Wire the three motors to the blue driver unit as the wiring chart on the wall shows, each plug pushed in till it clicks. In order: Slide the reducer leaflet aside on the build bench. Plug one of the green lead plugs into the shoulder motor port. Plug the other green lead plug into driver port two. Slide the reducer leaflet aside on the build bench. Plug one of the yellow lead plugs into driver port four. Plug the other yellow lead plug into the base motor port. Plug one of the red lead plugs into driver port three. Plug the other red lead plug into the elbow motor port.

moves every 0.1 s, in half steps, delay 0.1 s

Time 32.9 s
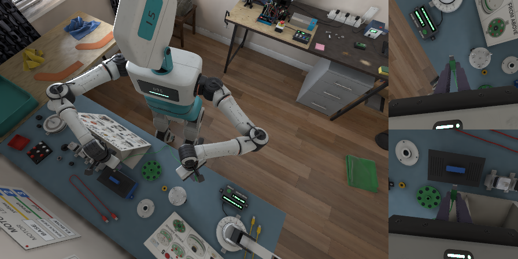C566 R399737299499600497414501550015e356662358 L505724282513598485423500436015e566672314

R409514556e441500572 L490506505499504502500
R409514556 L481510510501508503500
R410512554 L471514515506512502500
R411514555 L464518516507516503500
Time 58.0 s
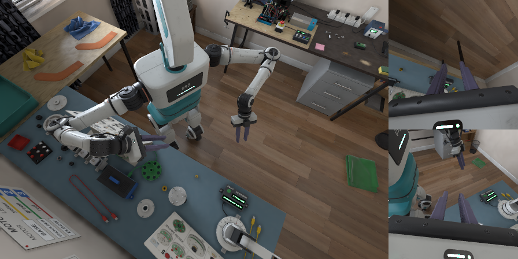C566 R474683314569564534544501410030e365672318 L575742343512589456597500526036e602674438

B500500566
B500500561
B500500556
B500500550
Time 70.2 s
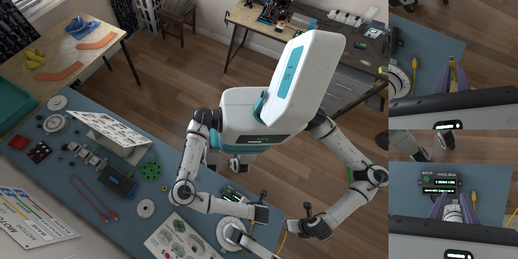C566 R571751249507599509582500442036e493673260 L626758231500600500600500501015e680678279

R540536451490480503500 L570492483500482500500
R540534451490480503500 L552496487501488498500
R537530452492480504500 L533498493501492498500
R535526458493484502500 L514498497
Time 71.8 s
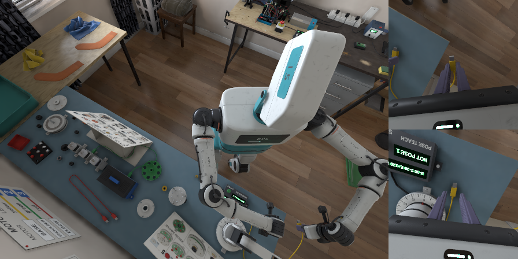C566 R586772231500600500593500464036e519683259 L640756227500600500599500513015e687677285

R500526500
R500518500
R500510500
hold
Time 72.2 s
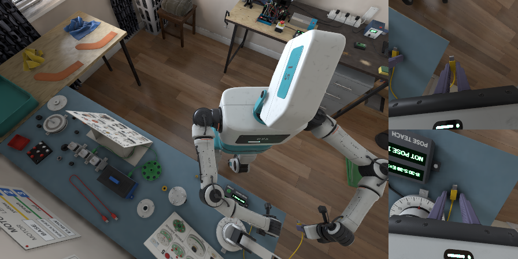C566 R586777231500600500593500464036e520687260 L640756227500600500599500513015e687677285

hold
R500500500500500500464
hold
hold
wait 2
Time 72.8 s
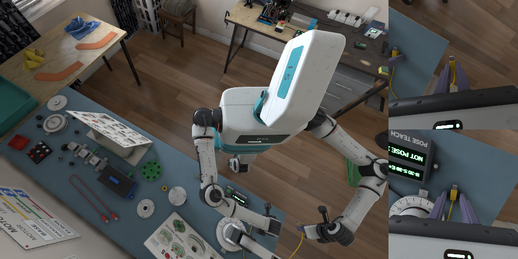C566 R586777231501600500593500464030e520687260 L640756227500600500599500513015e687677285

hold
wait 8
R503496503 L501498503500498500500
R505490508 L507494505502494501500
R510480514500502500500 L514490507504486501500
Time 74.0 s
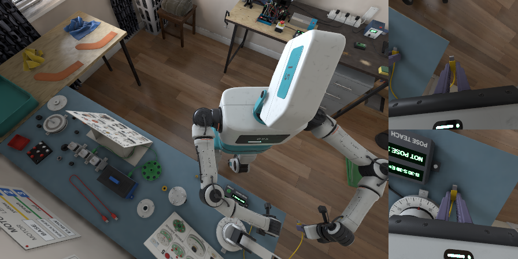C566 R586777231501600500593500464015e520687260 L640756227500600500599500514015e687677285

R512472519500506500500 L517486511506480502500
R514462525503512499500 L524482515506476502500
R516456525505516498500 L529478519507472503500
R516456525508524496500 L530476522507468503500
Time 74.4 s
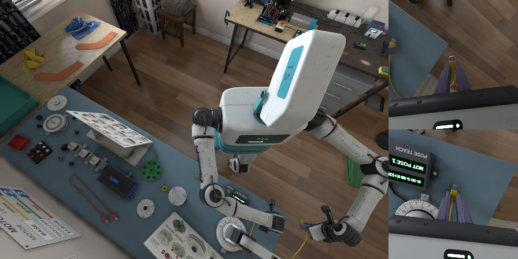C566 R589771235501600500591499459015e520684259 L644753230499600504596500528015e689676287

R516458525510530495500 L530476522509468505500
R515458523508532495500 L530476522509468505500
R514458520508534495500 L528474521509466505500e519486524
R514458520509534493500 L528472521507468505500
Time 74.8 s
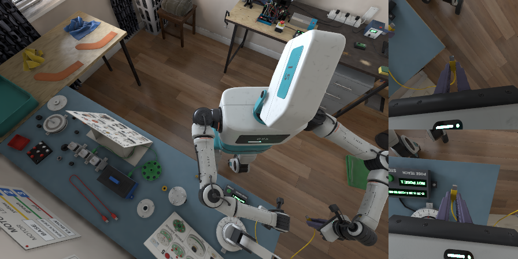C566 R593761241505600506581499441015e519680259 L651748235494599509587501550015e694674293

R514458520509534493500 L528474521507468505500
R515458518507534492500 L527474521508468507500
R515456516507534492500 L527472521506468507500
R512456513507536492500 L524472522506468507500
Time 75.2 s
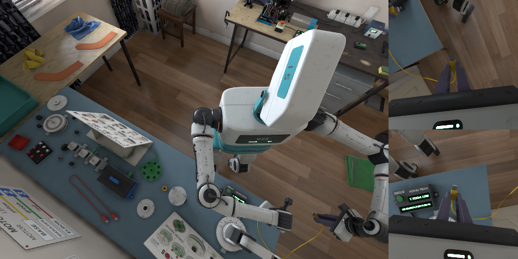C566 R596752245513599509562499422015e515677258 L657742239487598512571501570015e698672299

R512456513505536491500 L523472524506468507500
R511456511506534489500 L521472523505466508500
R512454509504534489500 L519472524505466508500
R511456506503534491500 L517472523504468508500
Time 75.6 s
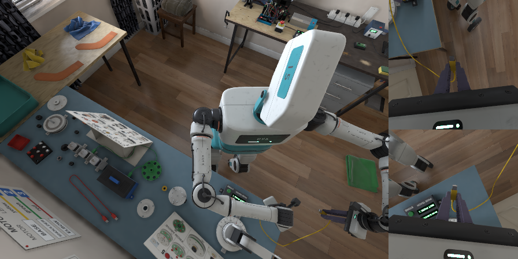C566 R599742248522597509539499408015e510673258 L662736244479597511551501586015e702671307

R509456503503534491500 L517470523504468508500
R508456501504534489500 L516470525504468508500
R508456501502534490500 L514470525504468508500
R509454499500534489500e482468504 L512470524503468510500
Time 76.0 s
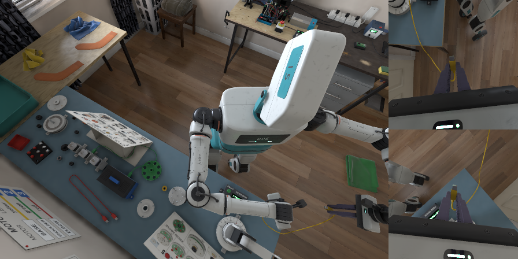C566 R601732248531595504514499401015e505670258 L666729249471595507528502596015e706670317

R510456497500534489500e482472504 L513470522503468510500
R508456496500536489500e488474504 L512468524501468509500
R508454495500536489500 L511468523501468509500
R510456495500534489500 L512468524501468509500
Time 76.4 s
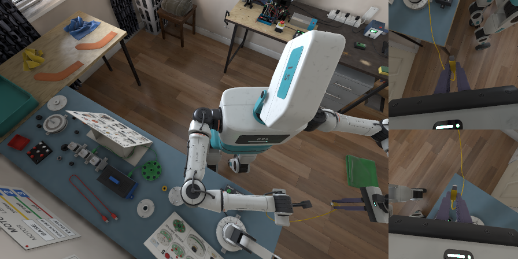C566 R603722248539592494487499401015e502663259 L669723254463593500504501600015e709670327

R511454493497534490500 L513466522498468510500
R509454493495534490500 L511468521498468510500
R509454493495534490500 L511468523499466508500
R510456491495536490500 L511466521499468508500
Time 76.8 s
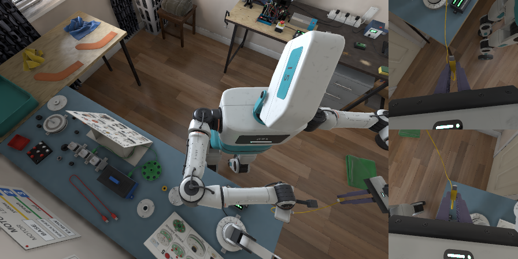C566 R605712247543588481461499408015e501657260 L672715259458590490479501598015e710671339

R511456489495536492500 L509464521497468509500
R511454489495534492500 L509466521497468509500
R511454489495534492500 L509466521497468507500e491514548
R508454484492534493500 L510464519497468507500e491516548
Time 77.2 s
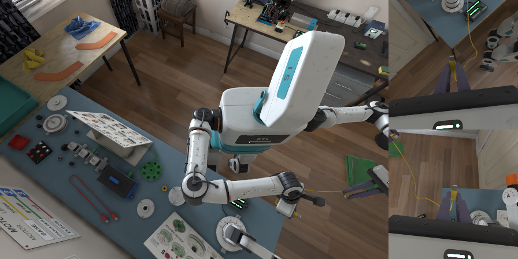C566 R607702244542584467438500421015e504650262 L674708264457587477455501589015e709672351

R508456484492534493500 L510464519495468509500e489514547
R507462486494528493500 L509464521495468509500e488518545
R506470489495522496500 L508464520495468507500
R503480493494516498500 L509462516495468507500
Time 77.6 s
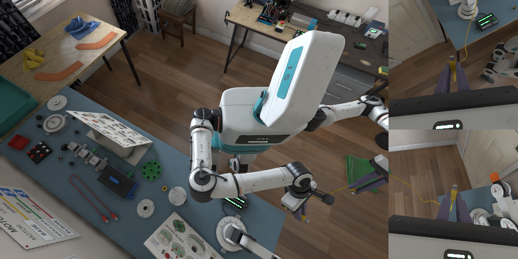C566 R609693241536580453421500439015e509643264 L676700268459583463434501575015e707676361

R502486494496510499500 L509464516495470507500
L507470515496474505500
L505476510497480503500
L502484505497486503500
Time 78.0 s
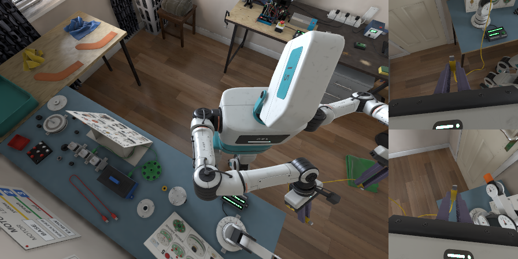C566 R609690240533579448416499445015e512640265 L678692272465580451418500558015e704678368

L503490503497492501500
hold
hold
L500500500500500500500
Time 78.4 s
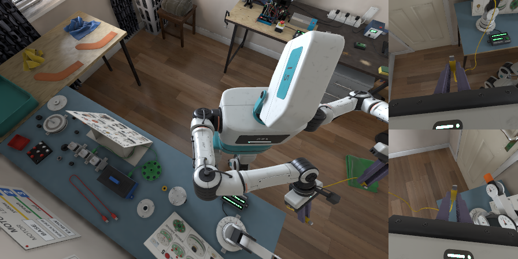C566 R609690240533579448416499445015e512640265 L679690273468579448414500552015e703679370

hold
hold
hold
B500500501
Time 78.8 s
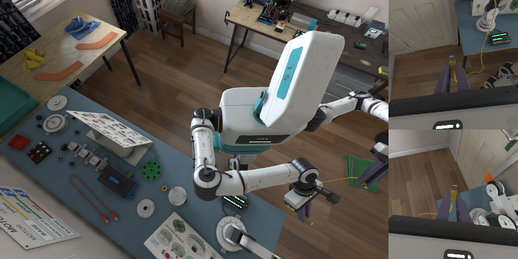C566 R609690240533579448416499445015e512640265 L679690273468579448414500552015e703679370

B500500505
B500500513
R500500500500502500500 B500500524
R502500501 L501500503 B500500534
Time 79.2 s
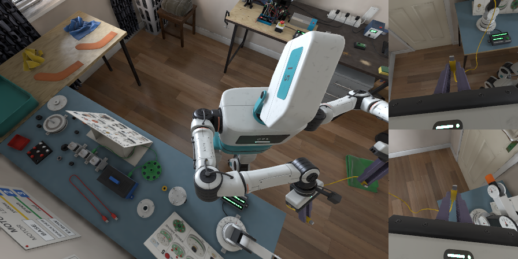C566 R611690240534579449417499444015e514640264 L680690275469579447414500550015e703679372

R502500501500500500500 B500500542
B500500550
L500500500500498500500 B500500558
R502500501 B500500564
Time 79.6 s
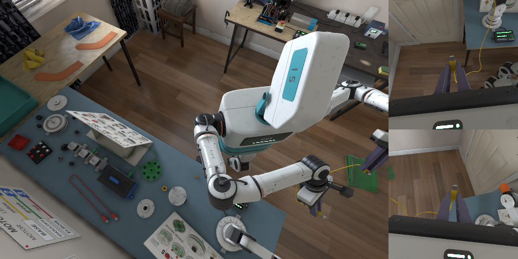C566 R625690246540579453425500434015e525640257 L689690289476579444408500539015e699679389

L501500503 B500500569
B500500574
B500500577
R499498502 B500500579
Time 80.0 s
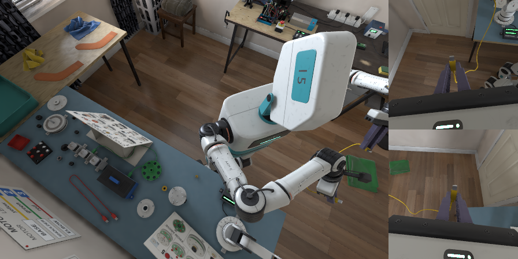C566 R645690260549579463440500420015e546640250 L699690315489579440402500518015e688679415

B500500580
B500500579
R500500500 B500500577
B500500574
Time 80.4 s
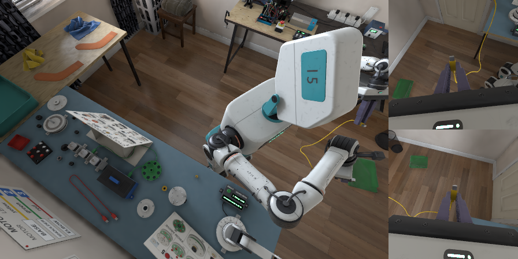C566 R665690281556579476461499408015e571640247 L704690347504579439400500494015e668679441

B500500570
B500500565
B500500559
B500500552
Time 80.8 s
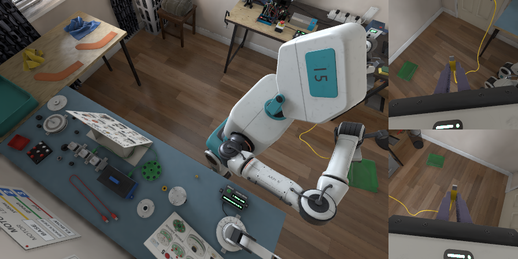C566 R678690302560579488482499402015e593640249 L701690376517579441404500472015e647679460

L501500498 B500500544
B500500535
R499500497 B500500525
L501500498 B500500515
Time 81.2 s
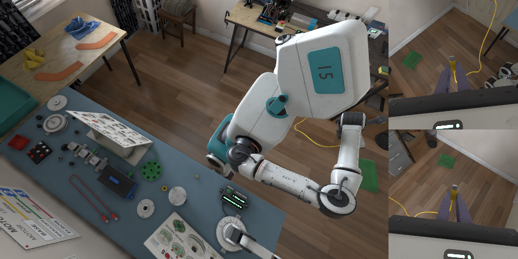C566 R683690318562579497496499400015e607640253 L696690393525579444409500459015e631679469

L501500496500502500500 B500500506
R501500498 L501500498 B496500501
B488500500
B478500500
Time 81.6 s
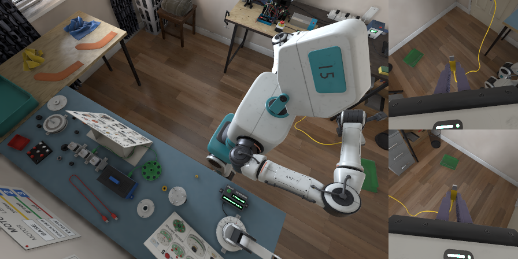C566 R684690320562579499499500400015e609640254 L695690397526579444409500458015e627679471

B469500500
B461500500
B455500500
B449500500
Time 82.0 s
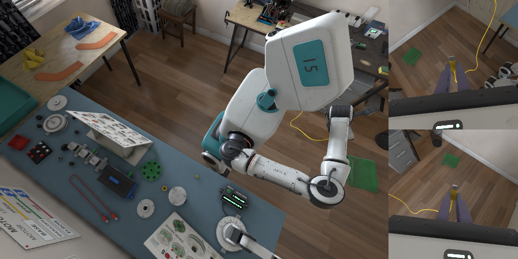C566 R673690327562579499499500400015e598640261 L684690403526579444409500458015e617679478

B443500500
B438500500
B435500500
B433500500
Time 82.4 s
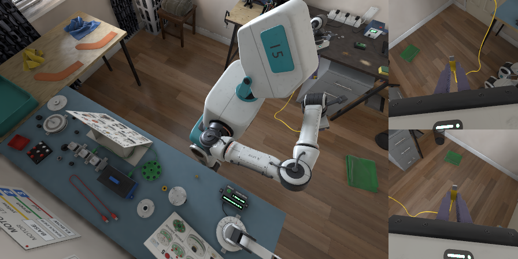C566 R652690340562579499498500400015e577640274 L663690416526579444409500458015e596679491

B431500500
B431500500
B432500500
B435500500
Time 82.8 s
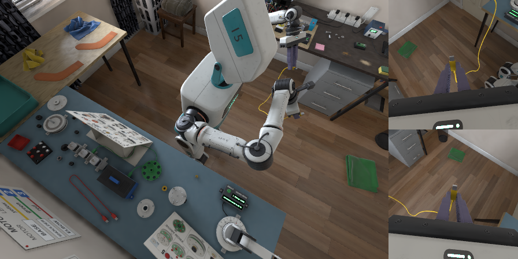C566 R626690356562579499498500400015e552640290 L637690432526579444409500458015e570679507

B438500499
B442500499
B448500500
B454500500
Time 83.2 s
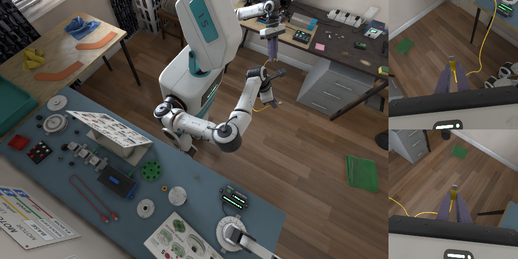C566 R603690370562579499498499400015e528640304 L614690447526579444409500458015e547679521

B461500500
B469500500
B478500500
B486500500
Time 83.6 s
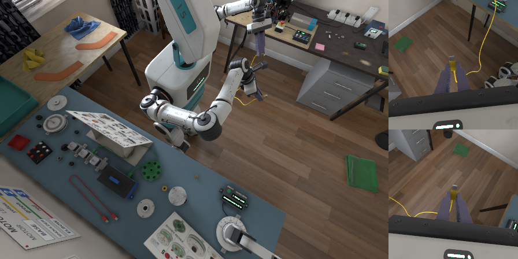C566 R587690380562579499498499400015e513640313 L599690456526579444409500458015e532679531

hold
B499500497
B500500491
B500500485
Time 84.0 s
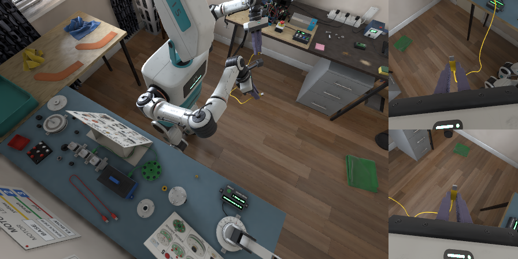C566 R585690381562579498498499400015e510640315 L596690458526579444409500458015e529679532

B500500479
L501500498 B500500472
B500500466
R499500497 B499500461
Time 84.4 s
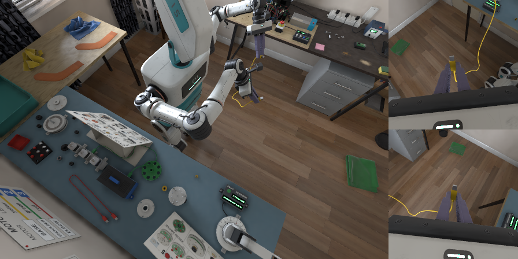C566 R583690374561579495492500400015e504640313 L599690450522579443407500464015e537679528

B499500456
B500500450
L501500498 B500500445
B500500440
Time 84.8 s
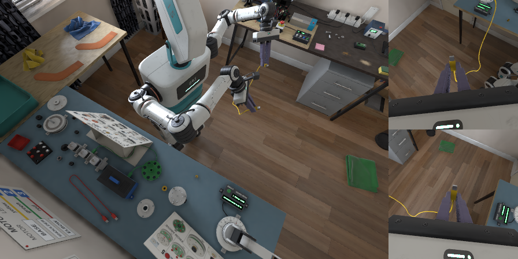C566 R576690360560579486479500402015e490640309 L603690432514579440403500477015e552679519

B500500436
B500500432
B500500429
R498500499 B500500426
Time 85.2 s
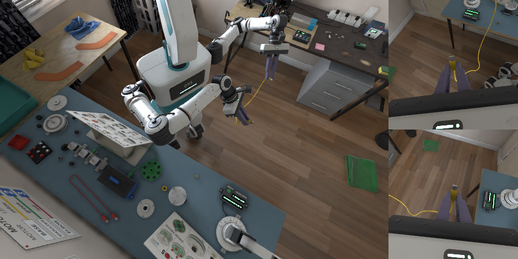C566 R564690340556579475460500408015e469640308 L604690406502579439400500496015e571679501

B500500423
L498500499 B500500420
B500500419
B500500418
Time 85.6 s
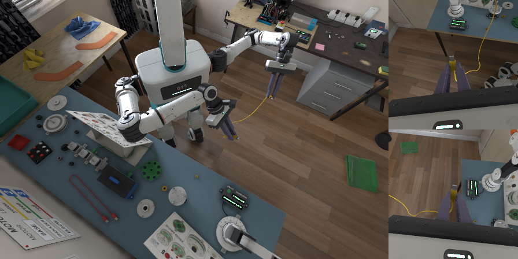C566 R545690321549579463440500420015e445640311 L599690375488579440402500520015e589679476

R500500500 B500500416
B500500416
R500500500500502500500 L500498500 B500500416
R500500500 B500500417
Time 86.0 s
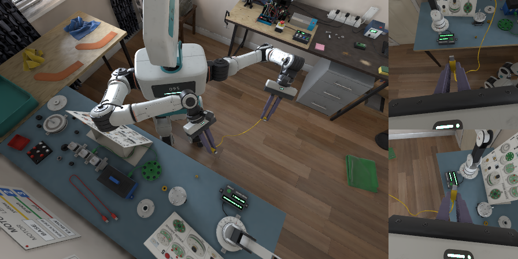C566 R519690305538579451421500438015e420640321 L586690344473579445410500544015e601679444

B500500417
B500500419
B500500421
B500500424
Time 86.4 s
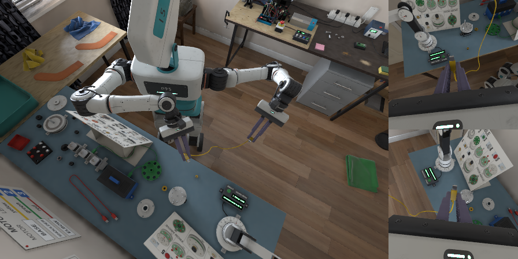C566 R491690297524579443408500461015e400640337 L565690318460579454424500565015e605679410

B500500426
B500500429
B500500433
B500500437
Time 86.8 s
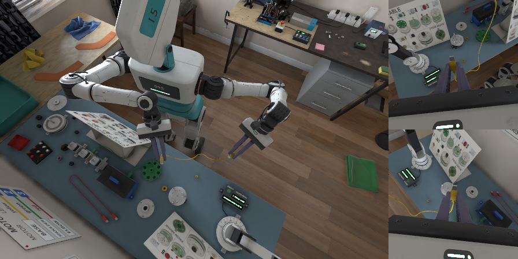C566 R464690295511579439402500482015e385640356 L541690299450579464441500581015e601679380

L502500501 B500500442
B500500446
B500500451
B500500457
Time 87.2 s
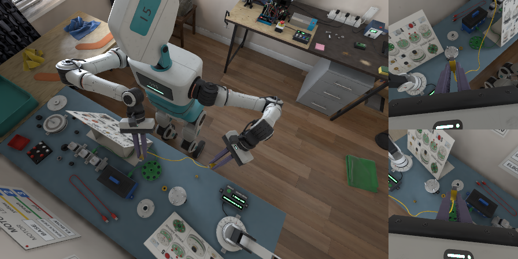C566 R443690299500579438400500501015e376640372 L520690289445579473456500590015e593679357

B500500463
R503500499 L502500501 B500500468
B500500473
B500500480
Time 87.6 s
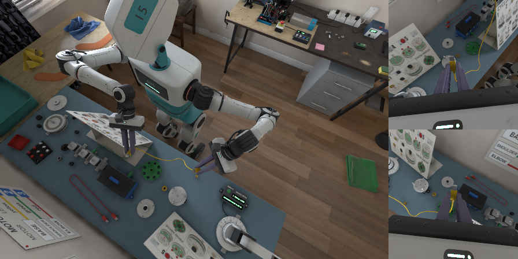C566 R430690303492579439401500513015e372640384 L505690284442579480467500594015e586679343

B500500486
R502500501500498500500 L502500501 B500500492
hold
hold
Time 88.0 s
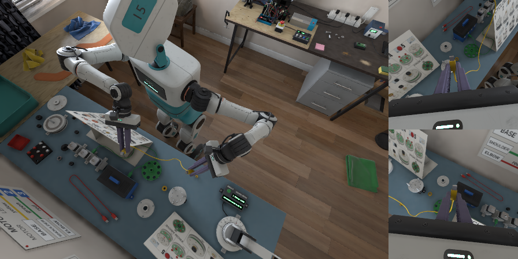C566 R425690305490579439401500517015e371640389 L499690282441579483472500596015e583679338

R490502492503502499500 L495500496500498500500
R479506482507504498500 L489502489501496498500
R461514468511506498500 L478504479501492496500
R445520458516508497500 L469504469502490494500
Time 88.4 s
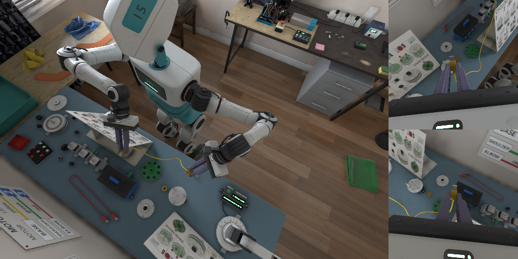C566 R423690303489580441402500518015e371641388 L498690282442579482470500596015e582678337

R432528458519512494500 L459506461503486493500
R424536463523514496500 L453508459503484493500
R422544480525514495500 L453510461503482493500
R427550496526516493500 L452510463503482493500
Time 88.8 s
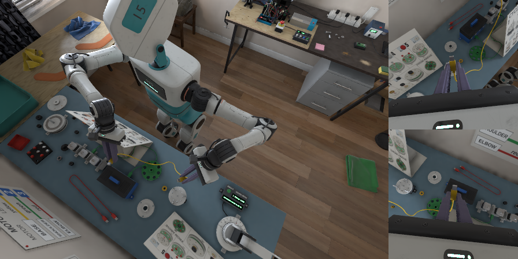C566 R409697295488589455403500526015e372646384 L490691274448583479461499592015e578674326

R429554514524516492500 L451512467503482493500
R429560525524514492500 L449514470503480493500
R429564529524514492500 L448516479503478491500
R435566531522514491500 L448520485505478491500
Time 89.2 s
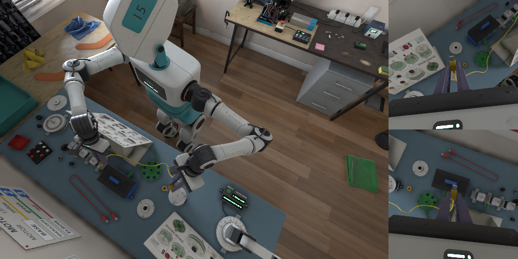C566 R393709297490596475407500536015e371653383 L479694267457586474448499586015e568670312

R435568536522514491500 L449524494507478492500
R438568541522514491500 L450526503508476490500
R445568546518510492500 L451528512508474490500
R451570550514508492500 L452530521508474490500e442490461
